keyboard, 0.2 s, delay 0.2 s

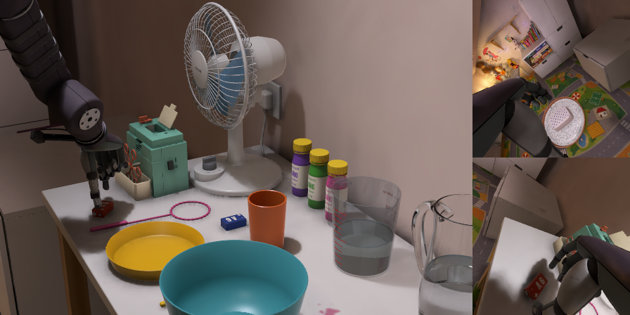R -286 654 1349, 7 100 0, 4 -1 100, 41, tips 15 3 139, 15 81 140, 7 35 80, -9 32 70, -22 32 62. L -791 357 1160, 0 100 0, 45 0 -89, 114, tips 15 24 137, 21 -109 141, 4 -109 141, -13 -110 136, -28 -111 118. Camera 1421, -1 40 92, 100 2 0

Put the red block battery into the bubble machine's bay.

R> r1 e5
